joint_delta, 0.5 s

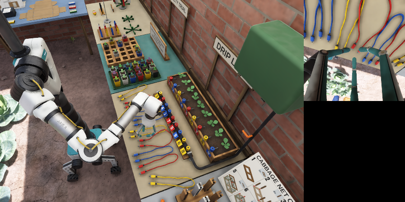R joints 50 46 -58 100 72 -103 139, 510 -273 97, -21 0 -98, -4 -100 1, 34, tips 0 -23 200, 20 11 199, -20 11 199. Torso joints 426. Base. Camera 469 -840 1156, 10 61 -79, 98 -18 -1

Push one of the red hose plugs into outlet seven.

R476493496466495524494501t500499500i501500500m500500500 B500500500
